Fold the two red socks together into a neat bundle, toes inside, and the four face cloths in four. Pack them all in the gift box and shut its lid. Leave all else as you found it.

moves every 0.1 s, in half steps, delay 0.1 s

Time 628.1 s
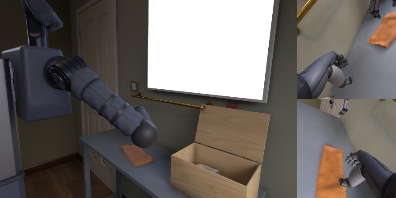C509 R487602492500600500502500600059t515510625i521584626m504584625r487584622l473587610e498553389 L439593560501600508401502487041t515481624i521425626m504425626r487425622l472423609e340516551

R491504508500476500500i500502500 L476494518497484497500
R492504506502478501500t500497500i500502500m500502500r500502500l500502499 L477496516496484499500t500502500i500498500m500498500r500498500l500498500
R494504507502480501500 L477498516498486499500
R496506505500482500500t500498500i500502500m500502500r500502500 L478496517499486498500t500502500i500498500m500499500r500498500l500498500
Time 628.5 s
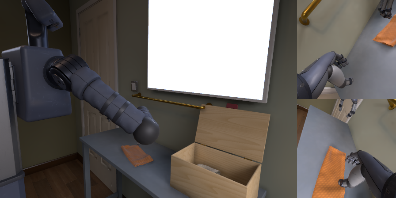C509 R485603494500600500484500599064t515507625i521587626m504587625r487587622l473588610e500552391 L433592564502600505403504475045t515483624i521423626m504423626r487423621l472421609e334515551

R494506505499482502500 L481496515499486498500
R494506505499482502500t500498500i500502500m500502500r500502500l500505499 L481496515499486498500t500502500i500498500m500498500r500498500l500498500
R494506505502484501500 L481498513497488497500
R494506505502486501500t500498500i500502500m500502500r500502500 L484498512497488497500t500502500
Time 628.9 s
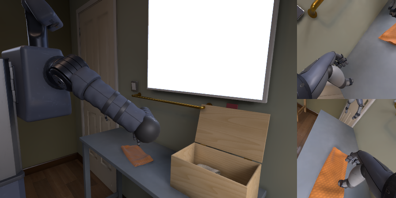C509 R484605495499600500470500595068t515505625i521588626m504589625r487589622l473588610e500551394 L429591568504600505407505465048t515485624i521421626m504422626r488421621l472419609e330516550

R495506503500488500500 L485498510499490498500
R498506501500488500500l500501500 L485498510501490498500i500499500m500499500r500499500l500499500
R498506501500488500500 L486500511498490499500
R497504503500490500500 L489500509498492499500
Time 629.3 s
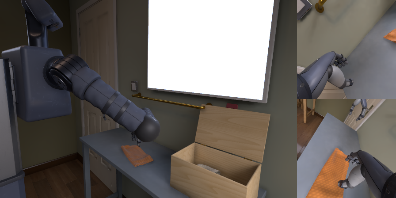C509 R483606495499600501460499592072t515504625i521590626m504590625r487591622l473592608e500551395 L425591570505600504410506457051t514486624i521421626m504420626r488420621l472418609e326516549

R499502502
hold
R500500500
hold
hold
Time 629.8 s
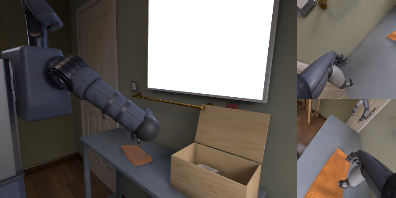C509 R483607496499600501456499590072t515503625i521590626m504590625r487591622l473592608e500551396 L424591571506600503412506454051t514486624i521420626m504420626r488419621l472417609e325516549

R501504498
R501510496500498500500
R501514496500496500500
R499516496e502498499
R500518494500498500500
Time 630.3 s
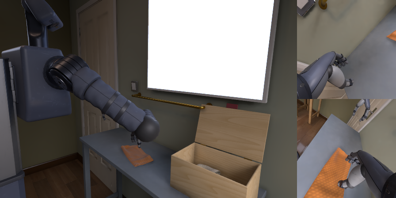C509 R483609495499600501455499589072t515503625i521590626m504590625r487591622l473592608e500552396 L424591571506600503412506454051t514486624i521420626m504420626r488419621l472417609e325516549

R502520494500496500500
R501522496
R501522496
R501522496
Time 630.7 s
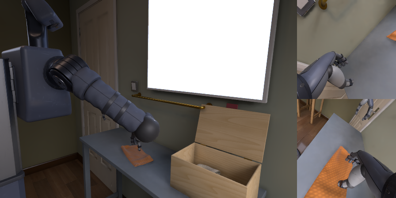C509 R483613494499600501453499588072t515503625i521590626m504590625r487591622l473592608e500552396 L424591571506600503412506454051t514486624i521420626m504420626r488419621l472417609e325516549

R499522498500498500500
R498522499
R500522500
R501520498
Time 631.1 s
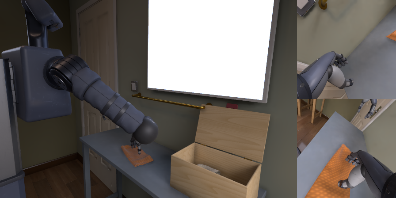C509 R483618494499600501452499588072t515503625i521590626m504590625r487591622l473592608e499554396 L424591571506600503412506454051t514486624i521420626m504420626r488419621l472417609e325516549

R501516498
R500514500
R500512500
hold
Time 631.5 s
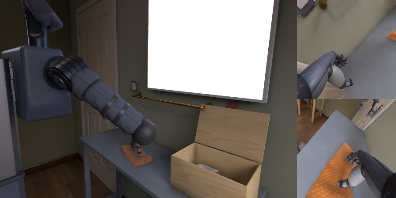C509 R483622494499600500452499588072t515503625i521590626m504590625r487591622l473592608e498555397 L424591571506600503412506454051t514486624i521420626m504420626r488419621l472417609e325516549

R498502499
hold
R500500500
hold
R500502500
R500504500
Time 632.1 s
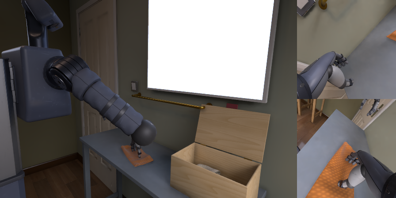C509 R483623494499600501452499588072t515503625i521590626m504590625r487591622l473592608e497556397 L424591571506600503412506454051t514486624i521420626m504420626r488419621l472417609e325516549

hold
R500502500
R500504500
Rt501502500i500498500m500498500r500498500l500498501
R501506498t501506500i500497500r500494500l500495501
Rt501514500i499493500m500496500
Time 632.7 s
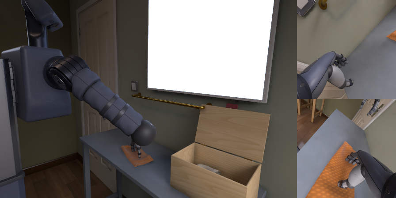C509 R483624494499600501452499588072t515503625i521590626m504590625r487591622l473592608e497556397 L424591571506600503412506454051t514486624i521420626m504420626r488419621l472417609e325516549

Rt501522499i499489500m500494500r500496500l500496500
Rt501521499i500489500m500493500r500496500l500497500 L500500500
Rt501516498i500490499m500492499r500493500l500494500
Rt501508498i500493499m500492499r500492500l499495500
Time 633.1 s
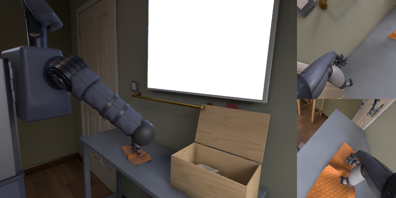C509 R483624494499600501452499588047t515520624i521580626m504585625r487584622l473586609e497556397 L424591571506600503412506454051t514486624i521420626m504420626r488419621l472417609e325516549

Rt500500499i500498500m500496500r500496500l500496500
Rt499490501i500504500m500501500r500502500l500502500
Rt499485502i500507501m500504501r500506500l500504500
Rt499485502i500508501m500505501l500504500
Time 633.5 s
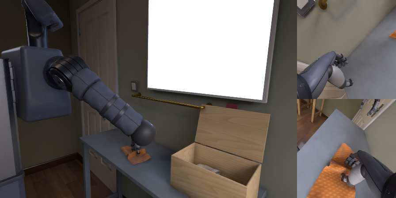C509 R483624494499600501452499588037t516524623i521575625m504579625r487578622l472581609e497556397 L424591571506600503412506454051t514486624i521420626m504420626r488419621l472417609e325516549

Rt500487501i500507500m500504501
R501506498t500490500l500501500
Rt500492499m501502500
Rt500499500i500498500m500498500r500497500l500498500
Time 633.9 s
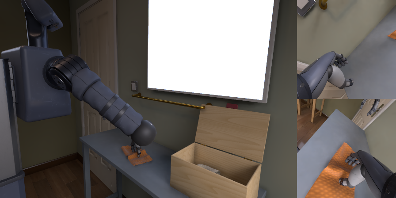C509 R483624494499600501452499588058t515511625i521584625m504583625r487583622l472585609e497556397 L424591571506600503412506454051t514486624i521420626m504420626r488419621l472417609e325516549

Rt501509500i500496500r500495500l500495500
R501506498t501519499i500492500m500496500
R501508498500500500500t502524497i500490499m500495499
Rt501521496i500490499m500494499r500497500l500497500
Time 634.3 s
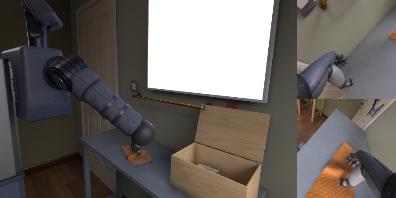C509 R483624494499600501452499588052t515514624i521581625m504581625r487579622l472581609e497556397 L424591571506600503412506454051t514486624i521420626m504420626r488419621l472417609e325516549

R501506498t501513497i500491499m500493499r500494500l500494500
Rt500504500m500494500r500492500l500493500
Rt500498501i500497500r500493500l500494500
R501506496t499495502m500497501r500495500l500495500
